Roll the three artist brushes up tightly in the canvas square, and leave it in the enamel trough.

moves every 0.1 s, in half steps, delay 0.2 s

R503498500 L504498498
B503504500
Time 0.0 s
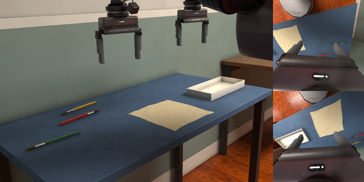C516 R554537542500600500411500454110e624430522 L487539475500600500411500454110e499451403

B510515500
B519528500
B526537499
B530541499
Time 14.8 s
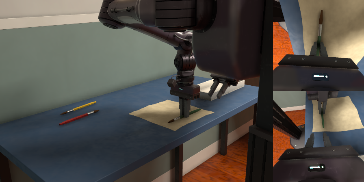C516 R579593546443564448432500574030e671498551 L544606524500600500433500574011e482503503

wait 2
L500500497
L500500497500500500525
L500498497
L500496497
L500496497
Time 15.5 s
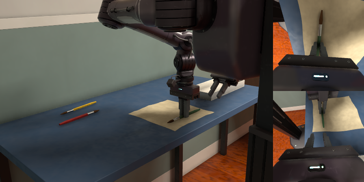C516 R579593546443564448432500574030e671498551 L544606524500600500433500574011e482503503

L500492497
L500486497
L494476498
L483464499
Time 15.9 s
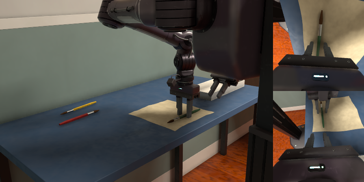C516 R579593546443564448432500574030e671498551 L544604524500600500433500574036e482502503

L460460499
L430468502500498500500
L406480503500496500500e445474447
L391486504e441472436
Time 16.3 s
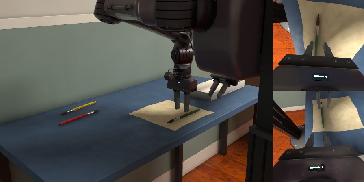C516 R579593546443564448432500574030e671498551 L538597525500600500433500574036e474497497

L385488504500498500500
L385488504500496500500
L385490504
L387490506502496501500
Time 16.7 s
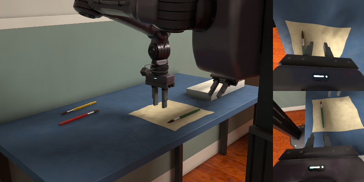C516 R579593546443564448432500574030e671498551 L514594526500600500431500572036e462493481

L388494504e477492449
L386500503499498502500e482494458
L385506504500496500500e485500463
L387508506e489502471
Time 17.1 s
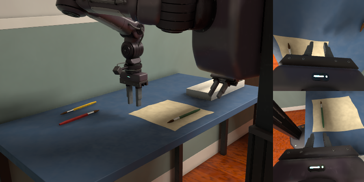C516 R579593546443564448432500574030e671498551 L489593527500600500429500571036e455491469

L387510506502496501500
L385510504
L391510504499498502500
L396510503499496502500
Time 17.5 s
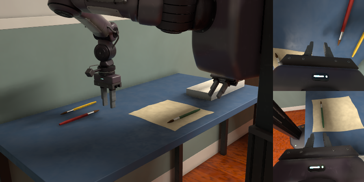C516 R578593546443564448432500574030e671498551 L464595529500600500427500569036e453492463

L415508505
L442504503e501514508
L470500499e501512506
L488498499
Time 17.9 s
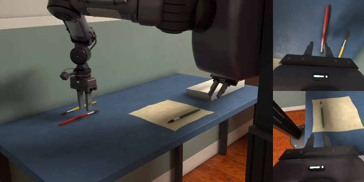C516 R578593546443564448432500574030e671498551 L443597530500600500426500567036e453495464

hold
hold
hold
hold
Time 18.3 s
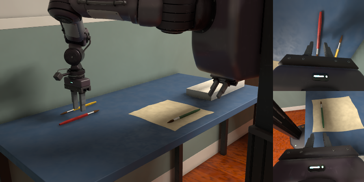C516 R578593546443564448432500574030e671498551 L440597530500600500426500567036e453495464

hold
L504498498
hold
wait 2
L500510497501498498500
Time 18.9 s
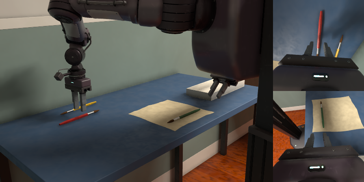C516 R578593546443564448432500574030e671498551 L441597530500600500426500567036e453495464

L500520497
L501530498
L503534500
L501528498
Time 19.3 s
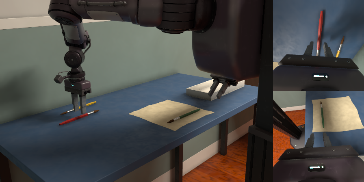C516 R578593546443564448432500574030e671498551 L440601530500600500425500567036e453497465

L501516498
L501506498
L501500498
hold
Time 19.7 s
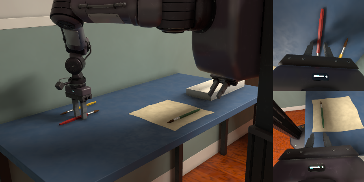C516 R578593546443564448432500574030e671498551 L441606530500600500426500567036e454500466

hold
L500498497502498501471
hold
L501498498500500500500
hold
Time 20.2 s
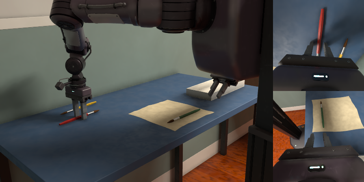C516 R578593546443564448432500574030e671498551 L440606530500600501425499566027e453500465

hold
hold
L501498498
L501490498
L504478498
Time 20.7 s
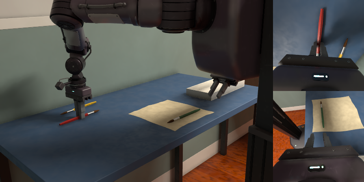C516 R578593546443564448432500574030e671498551 L441606530500600500425500566012e454500466

L515464497
L531456496500502500500
L561460497
L591472497500502500500e502484501
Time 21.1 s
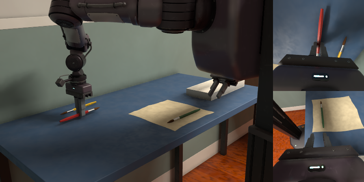C516 R578593546443564448432500574030e671498551 L443600530500600501425500566012e453496463

L611482498500504500500
L618486495498504499500
L621488495498504499500
L621488495e513496535
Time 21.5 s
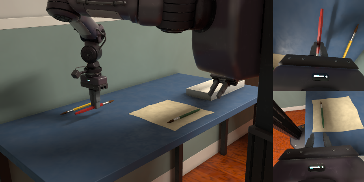C516 R579593546443564448432500574030e671498551 L466594530500600500427500568012e453494463

L621490495500504500500e517496544
R501498498 L618494495e522502553
L621502495500504497500e527506559
L621508495500504497500
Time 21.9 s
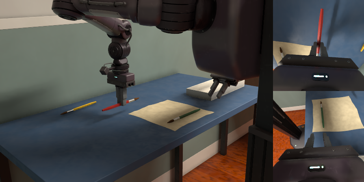C516 R579593546443564448432500574030e671498551 L490593529499600500429499570012e457494472

L619510497500504500500
L618510495500504500500
L618510495e556518571
L611512495501504498500e566516569
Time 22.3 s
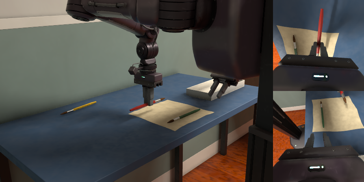C516 R579593546443564448432500574030e671498551 L516594529500600500431500572012e466497488

L589518496
L562526495
L531532496
L508536496
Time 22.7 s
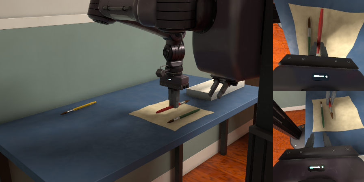C516 R579593546443564448432500574030e672499551 L538598528500600500432500574012e478501500

L498528499
L498516499
L500506497
L500502497
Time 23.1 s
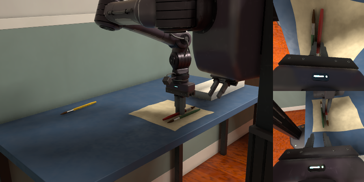C516 R579593546443564448432500574030e671499551 L540605528500600500432500574012e479505501

hold
hold
hold
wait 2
L498498499
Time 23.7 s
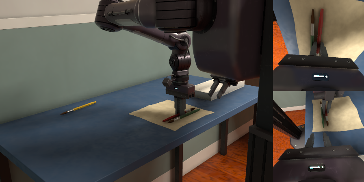C516 R579593546443564448432500574030e671499551 L540606528500600500432500574012e479505501

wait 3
L500498497500500500510
L500496497500500500504
hold
L500494497
L498490496
L497482498500502500500
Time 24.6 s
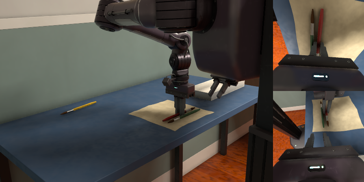C516 R579593546443564448432500574030e671499551 L540605528500600500432500574017e479505501

L486468502500512500500
L469458507500524500500
L441464515502548501500e470456474
L412474522502570501500e463452463
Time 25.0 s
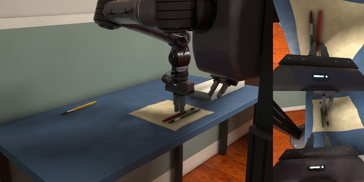C516 R579593546443564448432500574030e671499551 L538600529500600500437500578016e477501499

L392482528500584500500e460458456
L385488530500592500500e465466457
L385488530502596501500e474464462
L385488530502596501500
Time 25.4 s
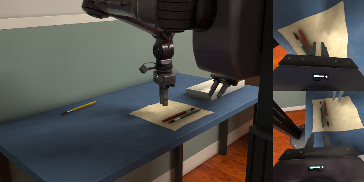C516 R579593546443564448432500574030e671498551 L518595535500600500486500599016e468491489

L385490530500594503500
L384492532500594503500
L385498530502596501500e502478494
L384502529502596501500e508482503
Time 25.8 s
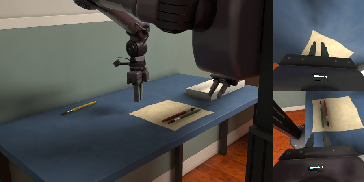C516 R579593546443564448432500574030e671498551 L493593542499600501555500584016e465485483

L388506530500594503500e513494515
L390508531502592504500e509512517
L390508531502590504500e505532519
L389508528500590503500e504548521
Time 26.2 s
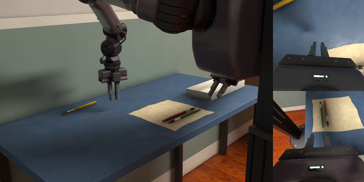C516 R579593546443564448432500574030e671498551 L468594549499600501596500527016e466483485

L394510526500590503500e511556529
L396510526500586503500e522560540
L420506521500568503500e531558542
L447502512500546503500e526548535
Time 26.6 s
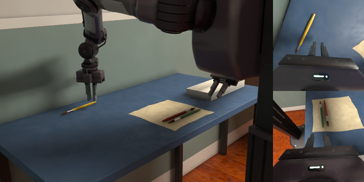C516 R579593546443564448432500574030e671498551 L444596556499600502592502461016e468494490

L474500505500524503500e520530523
Le513516513
hold
hold
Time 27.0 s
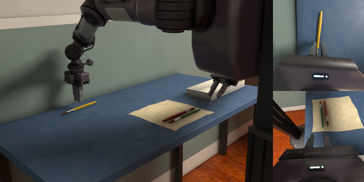C516 R579593546443564448432500574030e671498551 L434597559498600502577502436016e472500494

hold
hold
hold
L503498492
hold
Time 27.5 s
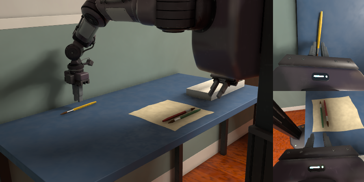C516 R579593546443564448432500574030e671498551 L434597559498600502577503436016e472500494

hold
hold
L501508498502500501520
L501520498
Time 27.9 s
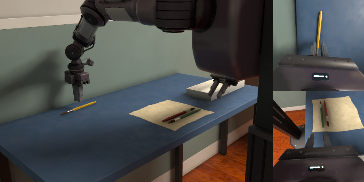C516 R579593546443564448432500574030e671498551 L434597558498600502577503436016e471499494

L501530496e513538510
L501532496e516546512
L502528497e517538514
L502518497e516528512
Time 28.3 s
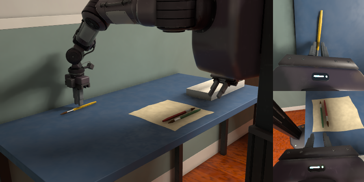C516 R579593546443564448432500574030e671498551 L434603559498600503577503436016e472505495

Le511518509
L501500496
hold
hold
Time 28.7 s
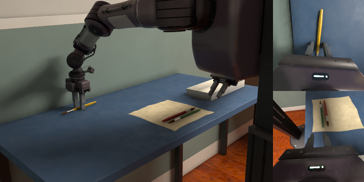C516 R579593546443564448432500574030e671498551 L434606559498600503577504436036e473508495

hold
hold
L502498494500502500471
hold
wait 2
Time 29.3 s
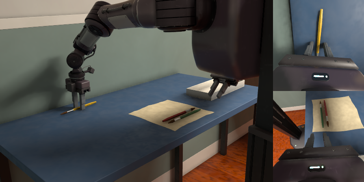C516 R579593546443564448432500574030e671498551 L434606559498600503576504435035e473508495

hold
hold
L502492497
L502482497
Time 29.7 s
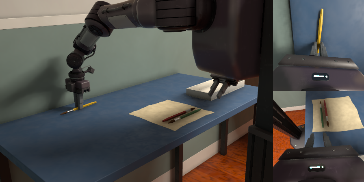C516 R579593546443564448432500574030e671498551 L434606559498600503576503435010e473508495

L511470493e491484493
L524456488e475470480
L550456481e467460464
L582468473501502498500e463458453
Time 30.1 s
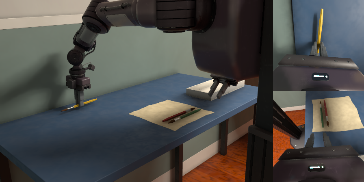C516 R579593546443564448432500574030e672499551 L436600558497600503576504435010e469503492

L607480470501504498500
L620486467498506499500
L621486468498506499500
L621488468
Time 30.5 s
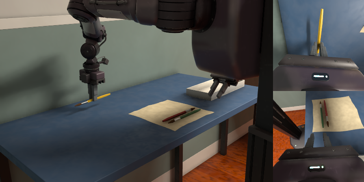C516 R579593546443564448432500574030e671498551 L457594552497600503575504434010e462495482

L621490468500504500500
L621492468500506500500
L621498468498506499500
L621504468498506499500
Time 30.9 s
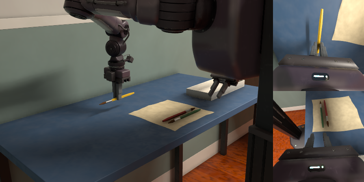C516 R579593546443564448432500574030e671498551 L484592546497600504572505431010e461493480

L620508467
L620510467501504498500
L620512467501506498500e539512548
L619512468e548508555
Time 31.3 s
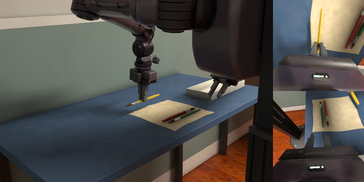C516 R579593546443564448432500574030e671498551 L514594538498600504569504428010e466496488

L605514470498504499500e549518551
L582520475e542522540
L552530485500502500500
L523534493
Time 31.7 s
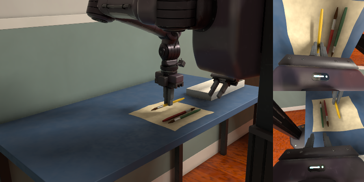C516 R579593546443564448432500574030e671498551 L535598533498600503567504426010e476499498

L505534496
L498524496
L498512496
hold
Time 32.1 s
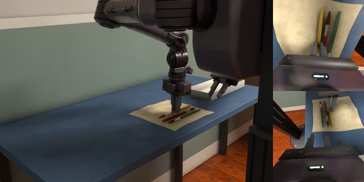C516 R579593546443564448432500574030e671498551 L537605532498600503567504426010e479503501

L498500499
hold
hold
L500498497
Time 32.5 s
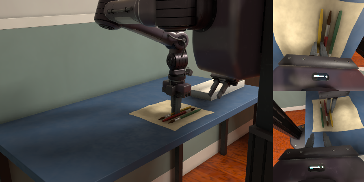C516 R579593546443564448432500574030e671498551 L537605533498600503567504426010e479504501

hold
L498498499
hold
L498498499
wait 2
L500498497500500500510
L500496497500500500505
hold
L500494497
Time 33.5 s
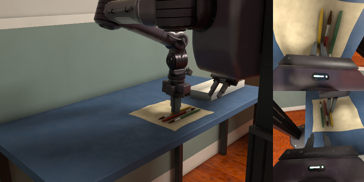C516 R579593546443564448432500574030e671498551 L537605533498600503567504426010e479504501

L498488499
L498480496501500498500
L494466485505500494500
L487454472511500489500
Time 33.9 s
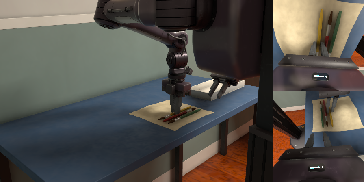C516 R579593546443564448432500574030e671498551 L537603533498600503567504426015e478502500

L476458453519500479500e420474417
L471468437523502470500e402486378
L470474431525502468500
L472482435525500468500
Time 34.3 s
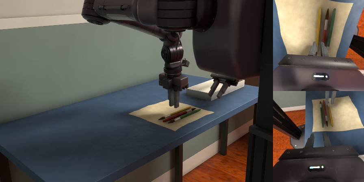C516 R579593546443564448432500574030e671498551 L533595526510599514567503426015e462498482

L475492438523500470500
L474494439524500473500
L473496441524500473500
L472502438525500471500
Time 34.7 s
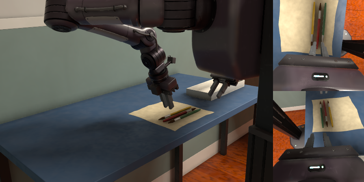C516 R579593546443564448433500574030e671498551 L526591510534588533567501426015e449503441

L472506438525500471500
L473506441524502473500
L477506452520502478500e541484418
L483504466514500485500e524482456
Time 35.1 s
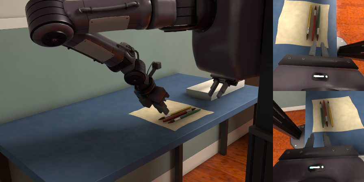C516 R579593546443564448432500574030e671498551 L521592498550574546568500426015e459504404

L491502483506500492500e508490483
hold
L500500500
hold
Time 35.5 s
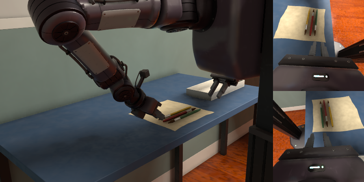C516 R579593546443564448432500574030e671498552 L518593492557564552567500426015e462501398

hold
hold
L503500500
hold
L501500498
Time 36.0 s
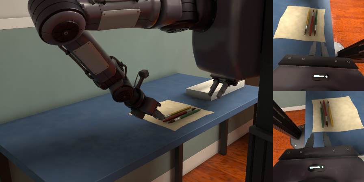C516 R579593546443564448432500574030e671498551 L518593492557564552567500426015e462501399

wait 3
R500498497 L500500497
L497500498 B500498501
R498500496500502500500 B500497503
R496500495 L496498499502502501500 B500496504
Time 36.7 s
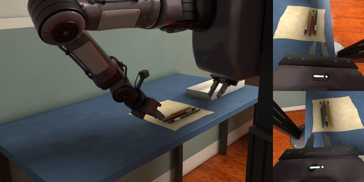C516 R578593546443564448432500574030e671498552 L518593492557564552567500426015e462501399

R497498495500502500500 L494498498 B500494504
R495498493 L492498497500502500500 B500493504
R495500493500502500500 L491498498 B499493504
R493500492 L488500498500502500500 B499492505
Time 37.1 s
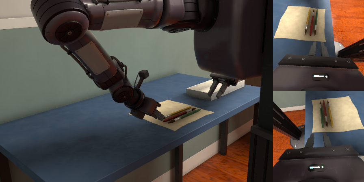C516 R578593546444564448433500574030e672498554 L518593492557564552567500426015e466501398

R493498489500502500500 L487500494 B500490507
R493498489500504500500 L487498494500504500500 B500490508
R492500491500504500500 L487500497 B500489507
R491500490 L484498497500504500500 B499488507
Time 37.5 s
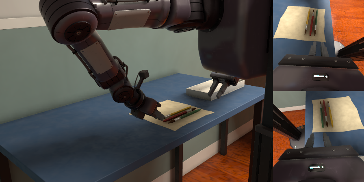C516 R578593546444564448432500574030e673499557 L518593492557564552568500426015e471501396

R489498488500504500500 L483498496 B499487509
R489498488 L483500496500504500500 B499487510
R489498488502504501500 L483500496 B500486510
R486500488500504500500 L479498497500504500500 B500485510
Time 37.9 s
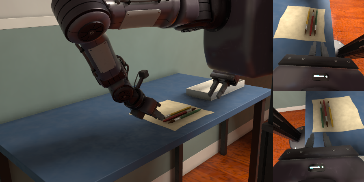C516 R578593546444565448433500574030e675499562 L518593492557564552568500426015e477501396

R487500488500504500500 L479498497500504500500 B500485510
R488498486500504500500 L480500495500504500500 B499485510
R487498485500504500500 L479500494501504501500 B499484511
R487498485500504500500 L479498494501506501500 B499483512
